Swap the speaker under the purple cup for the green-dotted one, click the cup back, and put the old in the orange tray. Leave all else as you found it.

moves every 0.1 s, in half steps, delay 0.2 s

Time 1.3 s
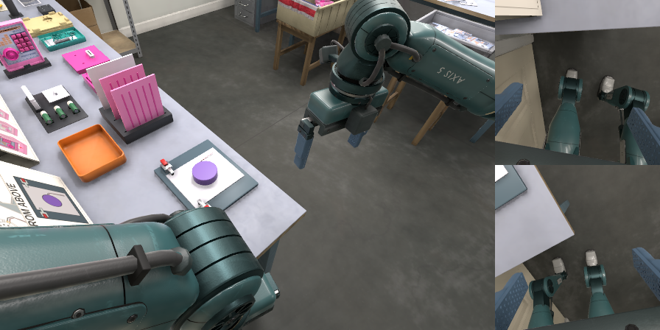C550 R540589334500600501589500546110e610560324 L495599267500600501588500547110e453494231

hold
B501498502
B504494507
B509487514
B514481521
B518475527
B522471532
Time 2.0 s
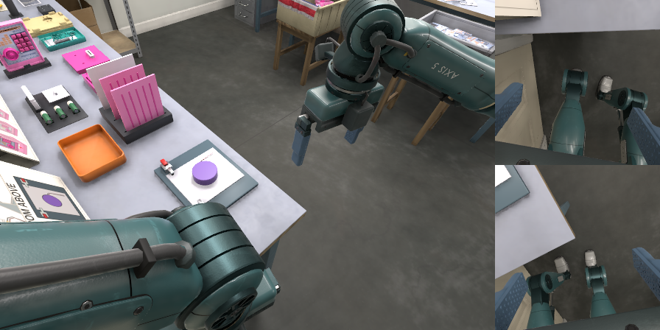C550 R537589339500600501586500550110e608560330 L496599270500600501586500551110e455494232

B525467536
B526465538
B526465540
B526465540
B525466538
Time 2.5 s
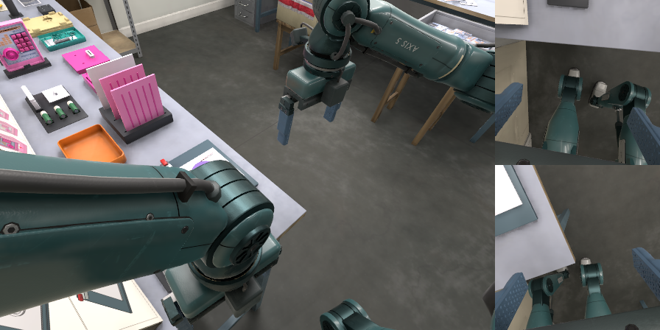C550 R529589354500600501579500562110e601560354 L498599280499600501579500562110e461494237

B524468535
B521473530
B517478525
B512483519
B508489513
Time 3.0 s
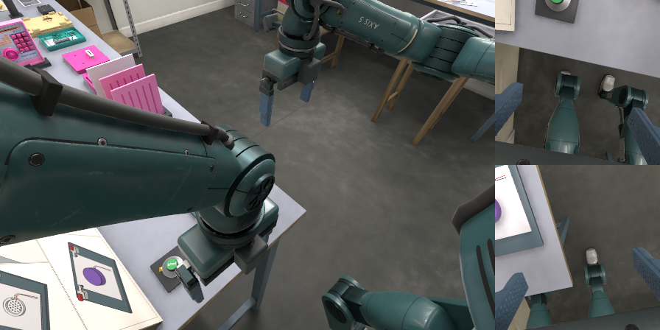C550 R522589365500600501572500569110e592560374 L498599288499600500572500570110e467494242

hold
hold
hold
hold
hold
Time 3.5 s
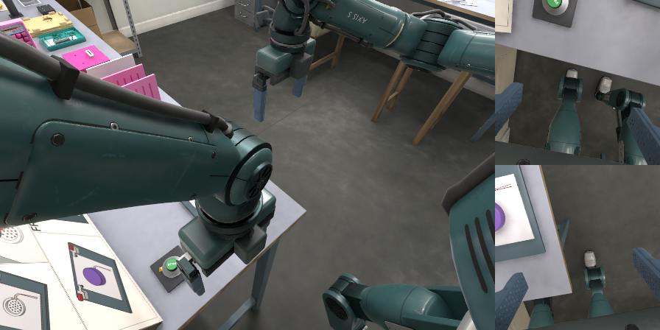C550 R520589366500600501570500571110e590560378 L498599289499600501570500571110e468494243

hold
hold
R484508493500500500464e487492498 L488504507500506500500e487518494
R463520484e473482497 L473510518500514500500e476538486
R438532473e454470492 L454516529500522500500e467556482
R423540466e439468482 L441520534500530500500e467568482
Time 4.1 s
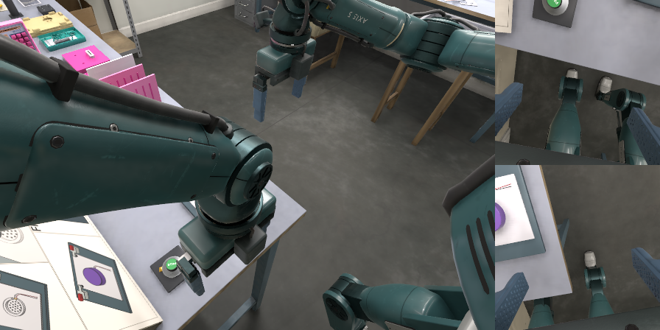C550 R518590366500600501570500571100e587558378 L497600290499600500572500569110e466498241

R412546464e425480467 L430524543500536500500e465578483
R408550461 L427526545500538500500e470582488
R406550462498502501500 L428526544500536500500e479570496
R410550460 L436522537500532500500
R417556465 L453516530500524500500
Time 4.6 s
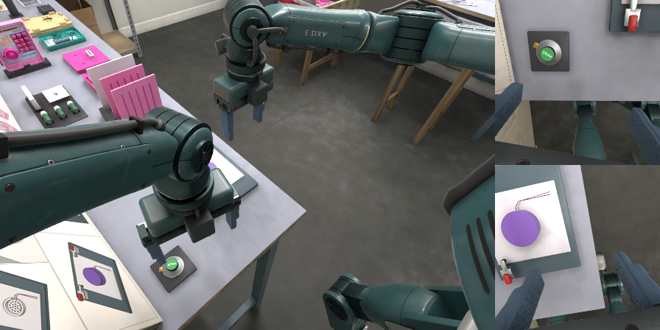C550 R494602356500600500571500571074e568555368 L479606301500600500590500543110e458516238

R429560470 L466510522503516501500
R457558481 L484506512503508501500
R481548490
R496528498
R500510500
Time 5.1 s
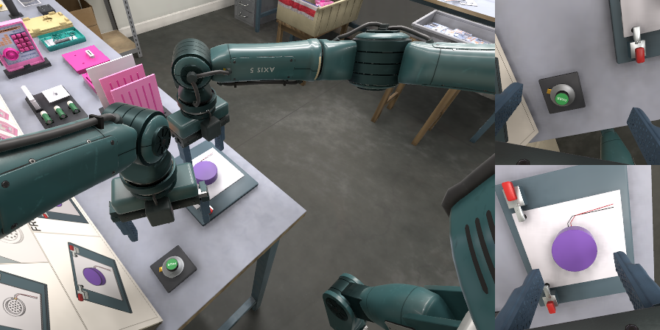C550 R480616350500600500571500571074e555557354 L471609306500600500595500531110e457520240

hold
hold
R500514500
R501526502
R500536500
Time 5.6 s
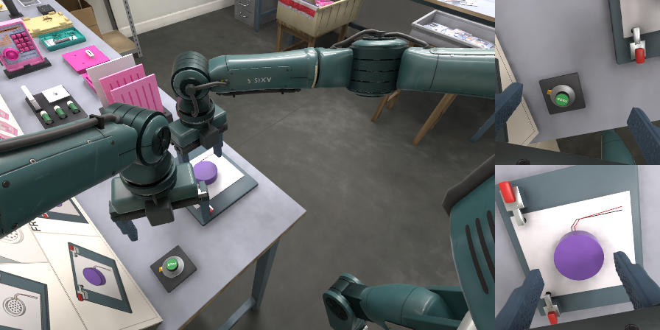C550 R480618350500600500571500571074e555558354 L471609306500600501595500531110e457520240

R500536500
R500534500
R501528502
R501516502
hold
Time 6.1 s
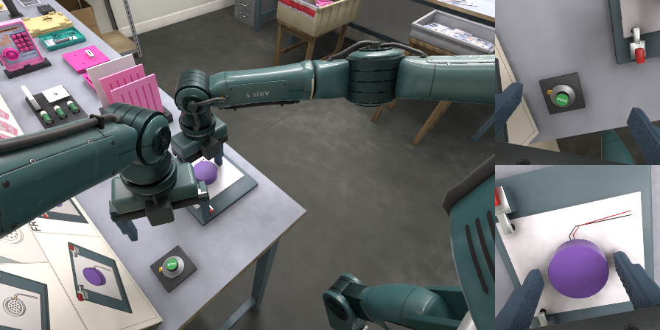C550 R480627350500600500571500571074e554561351 L471609306500600501595500531110e457520240

R500500500
R500500500500500500460
R500500500500500500460
R500500500500500500460
R500500500500500500460
R500500500500500500460
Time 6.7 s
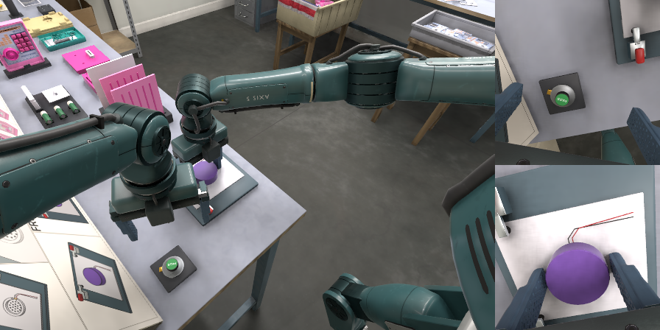C550 R480628350500600500571500571059e554562351 L471609306500600501595500531110e457520240

R500500500500500500490
R500500500500500500490
R500500500500500500490
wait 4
R500492500
R500480500
R502458499
R509448495
R538460482500492500500
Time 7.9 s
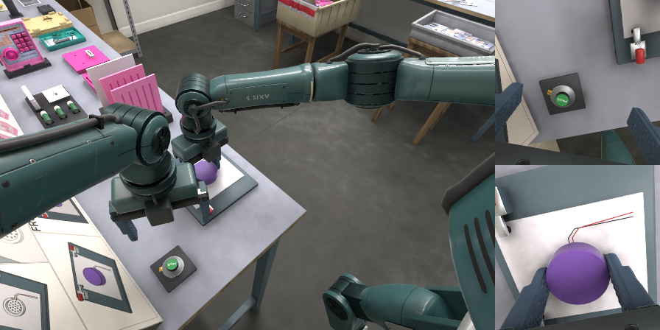C550 R480625350500600500571500571058e555560353 L471609306500600500595500531110e457520240

R574474468499486498500 L499502503500502500460
R599490459499482498500e574528559 L504502514500504500460
R603498454499482498500 L507504533500506500460
R603502454499482498500 L511508558500510500460
R599502456499482498500 L515510577498516501460
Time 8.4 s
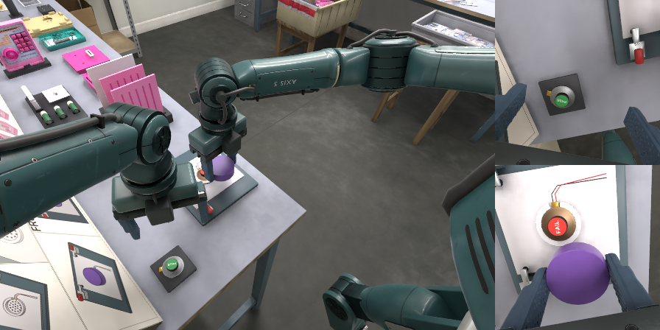C550 R495617343499600500563500577058e570563366 L471609308500600501595500530094e458521243

R581504464499486498500 L518510591500518500500
R557504474499490498500 L520512597500518500500e532520588
R530502485499494498500 L518514598500520500500e540522588
L518512598501520502500
L519512596503518501500
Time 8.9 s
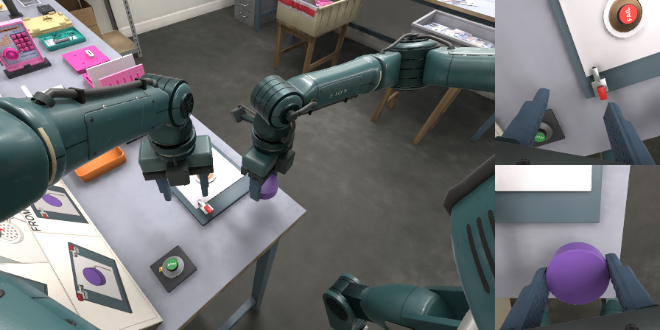C550 R515618334499600500554500584058e581566372 L476612329500600499599500516050e465526265

L515514586502516499500
L510522561502512499500
L506528531501506502500
L502522511
R500500500
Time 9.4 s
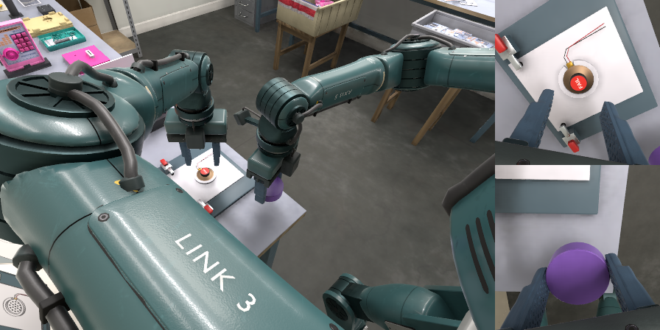C550 R516618334500600500553500585058e581566371 L480617350500600500600500502050e476535280

hold
hold
hold
L496516498500500500486
L494534497
L496540498
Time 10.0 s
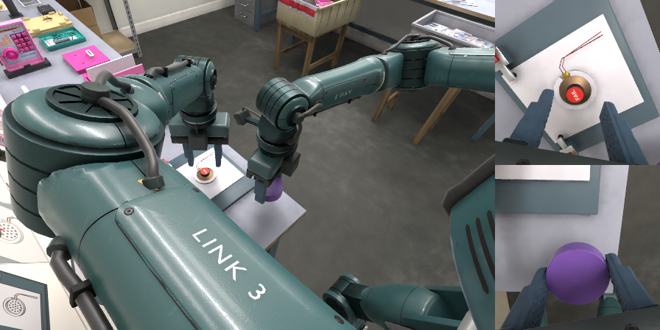C550 R516618334500600500553500585058e581566372 L480619350500600500600500502044e476537280

L500534500
L500520500
hold
hold
L500500500500500500464
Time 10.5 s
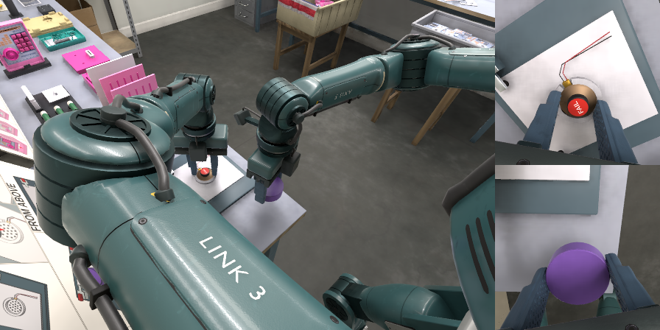C550 R516618334500600500553500585058e581566372 L479626350500600500600500502036e477542281

Le502494503
hold
hold
hold
hold
